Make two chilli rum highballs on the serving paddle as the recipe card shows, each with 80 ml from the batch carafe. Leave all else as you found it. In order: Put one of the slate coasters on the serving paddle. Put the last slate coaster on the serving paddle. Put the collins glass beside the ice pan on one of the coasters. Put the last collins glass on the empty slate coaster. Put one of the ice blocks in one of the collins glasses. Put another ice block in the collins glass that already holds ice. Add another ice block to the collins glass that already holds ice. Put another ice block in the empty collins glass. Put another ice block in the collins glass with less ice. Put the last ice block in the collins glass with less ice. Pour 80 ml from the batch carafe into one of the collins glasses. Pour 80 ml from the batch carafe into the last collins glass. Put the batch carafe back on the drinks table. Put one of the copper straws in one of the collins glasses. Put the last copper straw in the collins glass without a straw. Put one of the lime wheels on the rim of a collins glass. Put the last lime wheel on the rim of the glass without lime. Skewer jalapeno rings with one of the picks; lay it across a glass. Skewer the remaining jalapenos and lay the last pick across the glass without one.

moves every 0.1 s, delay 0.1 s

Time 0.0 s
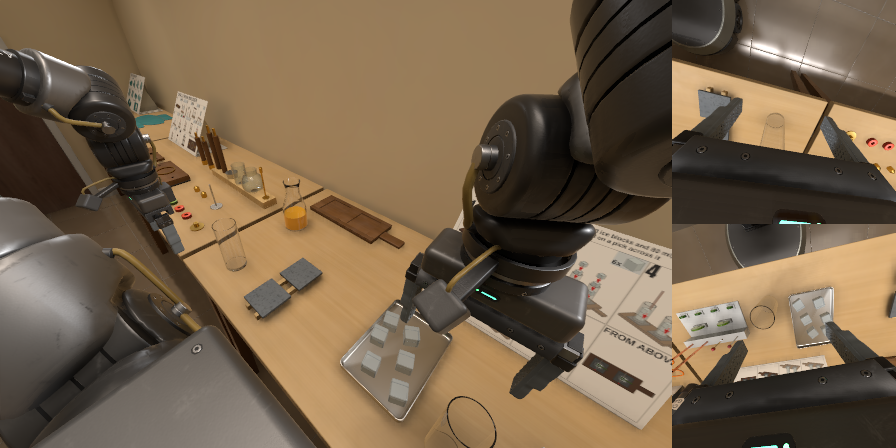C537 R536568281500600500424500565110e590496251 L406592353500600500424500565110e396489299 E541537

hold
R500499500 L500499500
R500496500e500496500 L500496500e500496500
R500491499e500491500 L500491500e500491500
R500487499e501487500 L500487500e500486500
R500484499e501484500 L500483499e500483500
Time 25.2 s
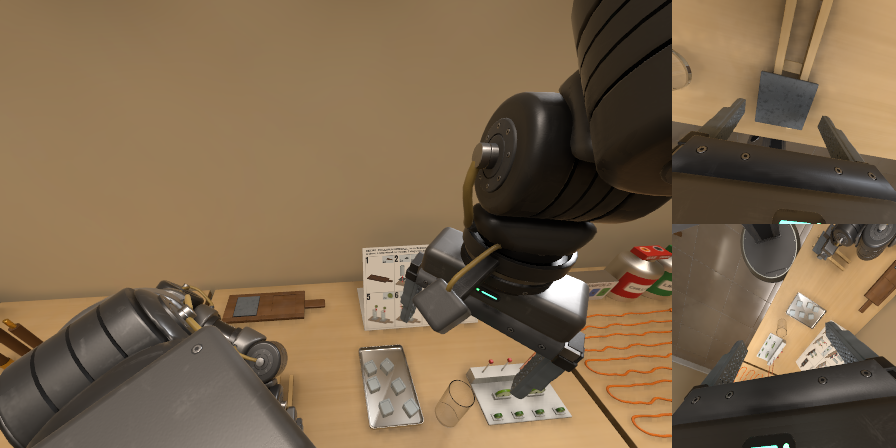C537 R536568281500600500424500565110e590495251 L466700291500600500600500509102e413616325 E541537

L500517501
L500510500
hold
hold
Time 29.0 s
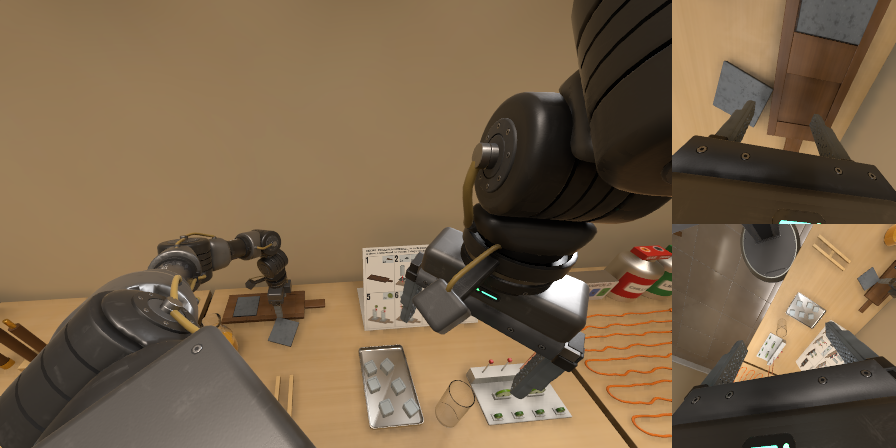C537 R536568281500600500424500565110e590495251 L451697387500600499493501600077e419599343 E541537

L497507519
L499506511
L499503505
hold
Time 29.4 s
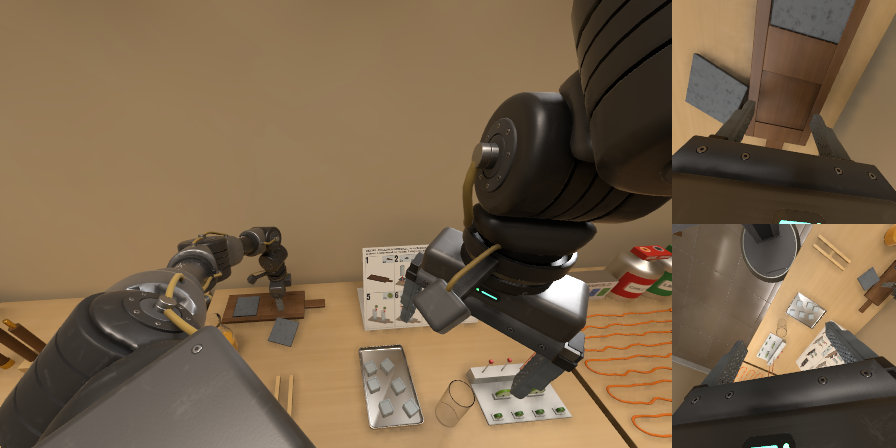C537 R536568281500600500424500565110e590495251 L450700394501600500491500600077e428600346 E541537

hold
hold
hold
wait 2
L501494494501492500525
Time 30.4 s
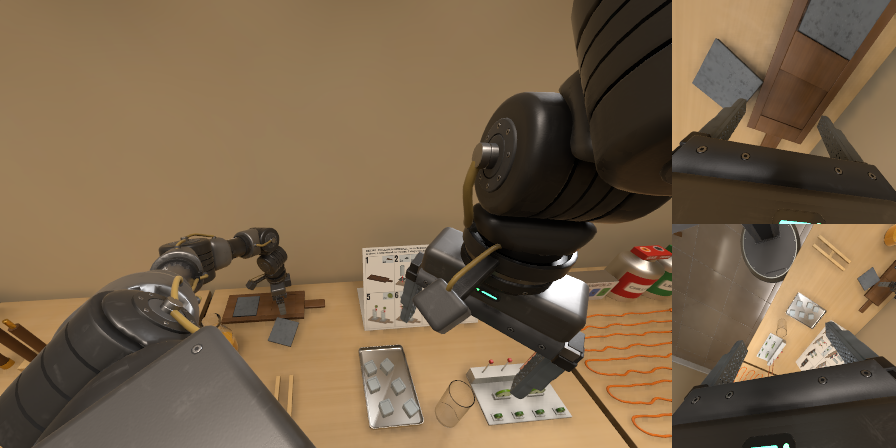C537 R536568281500600500424500565110e590496251 L451696389500600504466497594102e420599343 E541537

L504494474503472498500
L505497474503472497500
L504499474503472497500
L504502474503472497500
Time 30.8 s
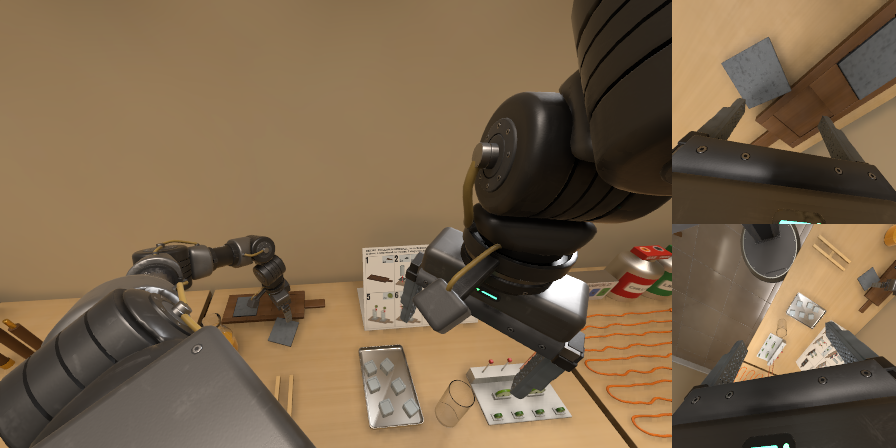C537 R536568281500600500424500565110e590496251 L452693378501600509432494573102e410599337 E541537

L504505475503472496500
L503507478502474496500e490503490
L503509482502477496500
L503510488502482497500
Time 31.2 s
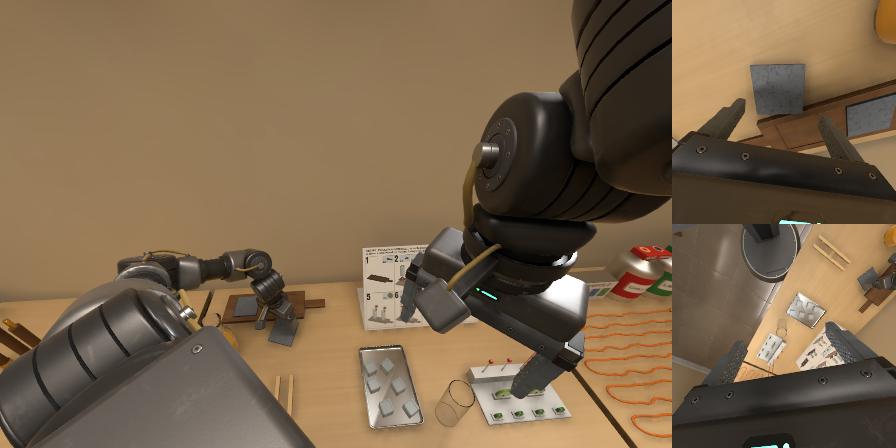C537 R536568281500600500424500565110e590496251 L454696369502599514409496542102e404601332 E541537

L502511491501485497500
L502508496501490498500
L501505497501494499500
L500502498
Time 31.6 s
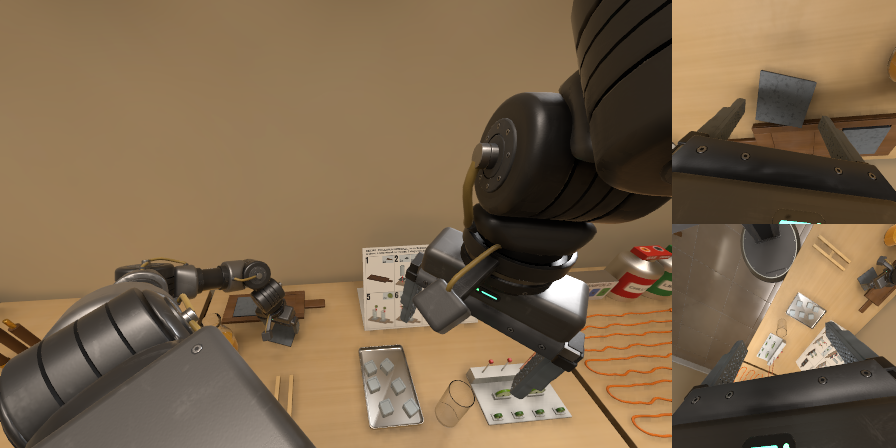C537 R536568281500600500424500565110e590496251 L455700366502599516403498524102e403604329 E541537

L500501499500499500500
hold
hold
hold
L500510501
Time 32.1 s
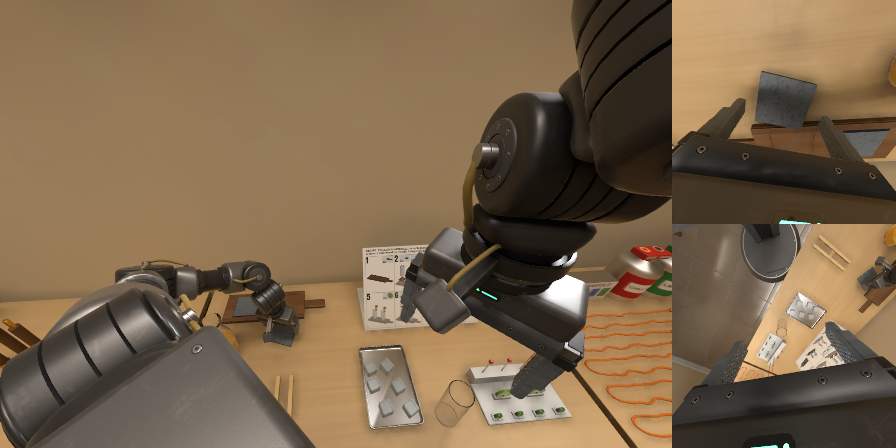C537 R536568281500600500424500565110e590495251 L455700365502599516402498522102e403604328 E541537

L501519503501500501500
L501521503
L501517503
L500509502
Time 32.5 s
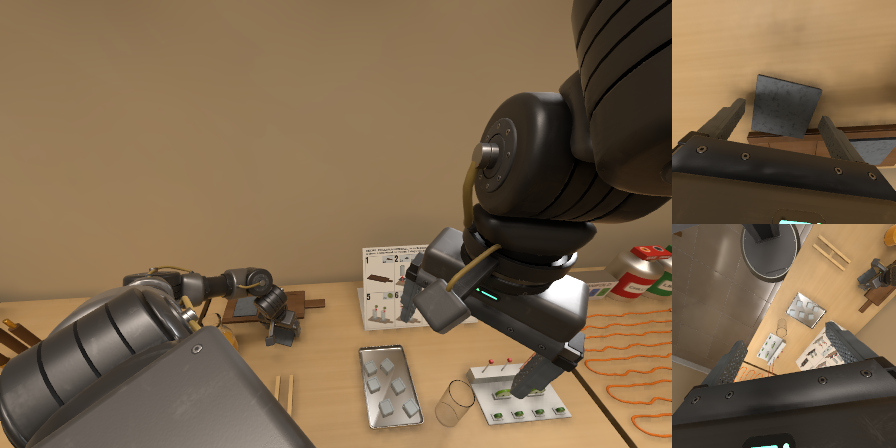C537 R536568281500600500424500565110e590495251 L455706366501599517403497522102e406608327 E541537

L500503501
hold
L500500499500499500475
hold
hold
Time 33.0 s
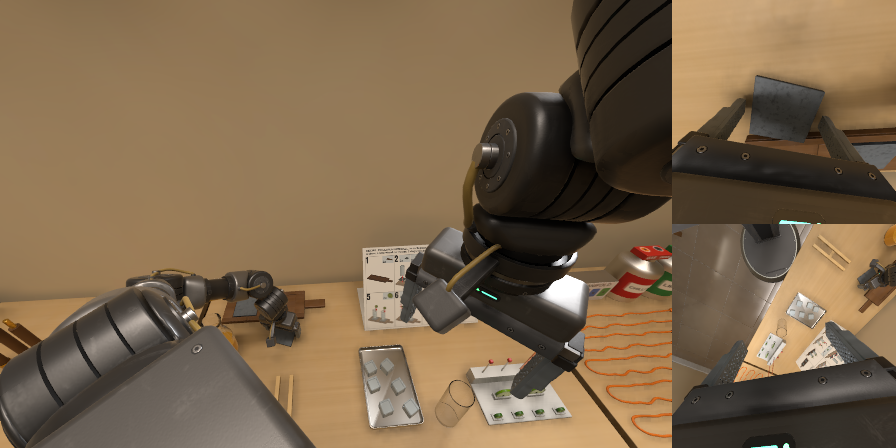C537 R536568281500600500424500565110e590496251 L455709367501599517402497522102e407610327 E541537

hold
hold
hold
hold
L500500500500500500490
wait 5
L500488500
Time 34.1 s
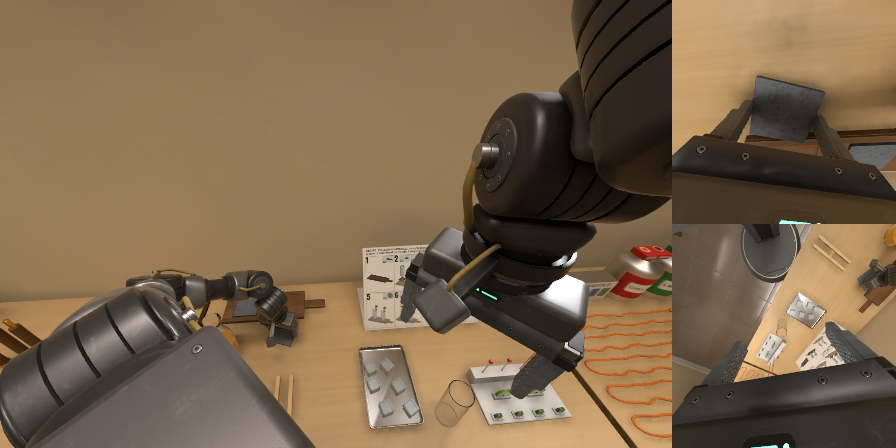C537 R536568281500600500424500565110e590496251 L455709367501599517402497521084e407610327 E541537

L500477501
L499474509499498499500
L498479518497495499500
L496483532494490499500
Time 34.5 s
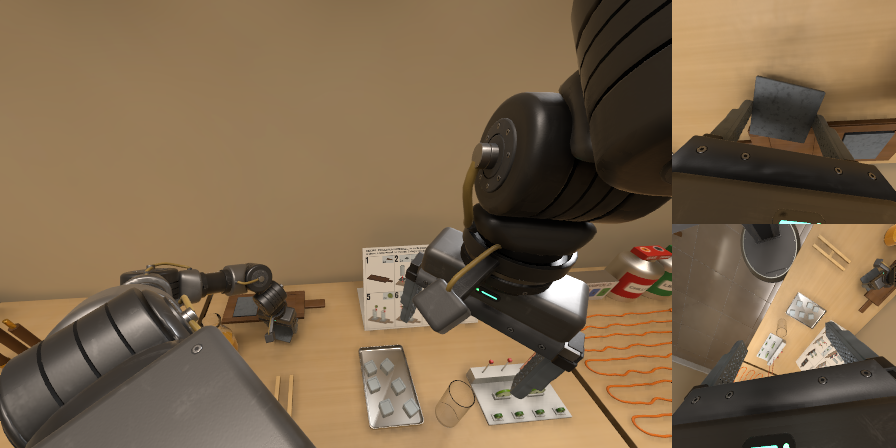C537 R536568281500600500424500565110e590495251 L455702368501599517402498520084e405606328 E541537

L494486542492486500500
L494492543492486500500
L495497540493487500500
L495503531495490500500
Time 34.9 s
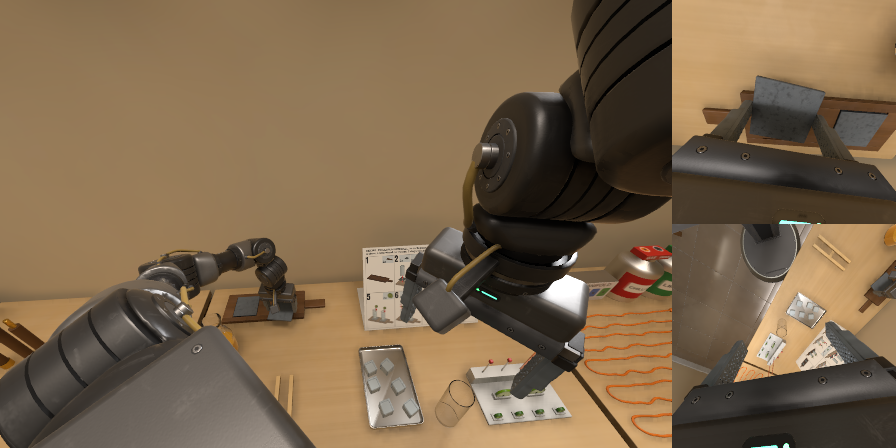C537 R536568281500600500424500565110e590495251 L452696383501600507400500504084e414605336 E541537

L496507523497492500500
L497509514498495500500
L498507508499498501500
L498503504
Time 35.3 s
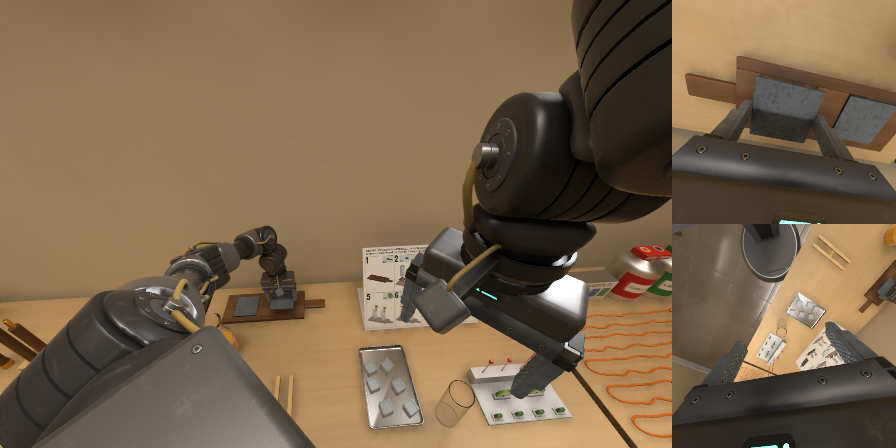C537 R536568281500600500424500565110e590495251 L450699394501600500400501492084e427605343 E541537

hold
hold
hold
hold
hold
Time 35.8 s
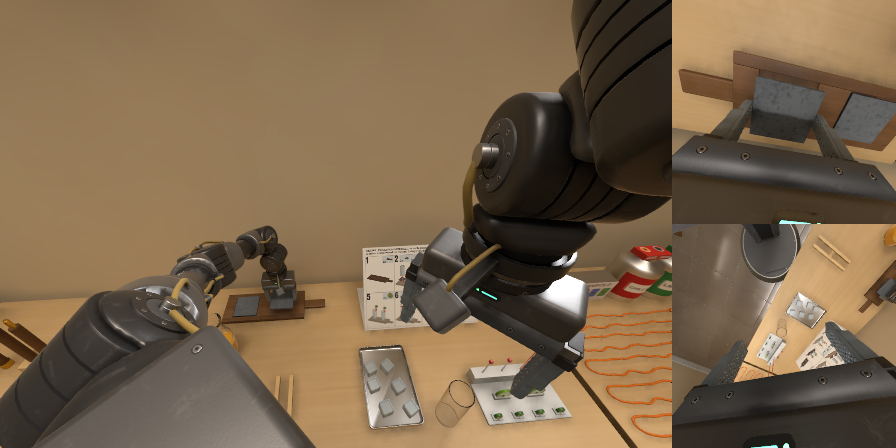C537 R536568281500600500424500565110e590495251 L450700395500600500400500492084e429605343 E541537

hold
L501507499500499500500
L501514499
L501515499
L500510500
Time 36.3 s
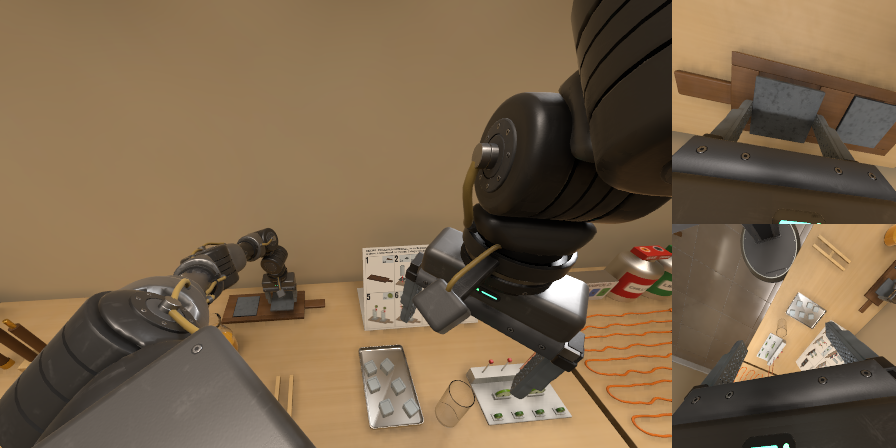C537 R536568281500600500424500565110e590496251 L450703394500600500400500491084e431606343 E541537

L500508499
L500506500
hold
L500501500500500500514
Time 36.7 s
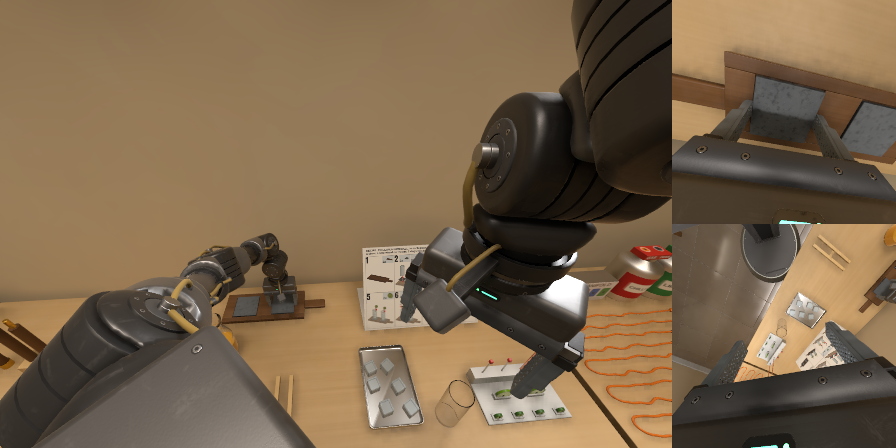C537 R536568281500600500424500565110e590495251 L450707394500600500400500491084e434608343 E541537

L500500499500500500513
hold
hold
hold
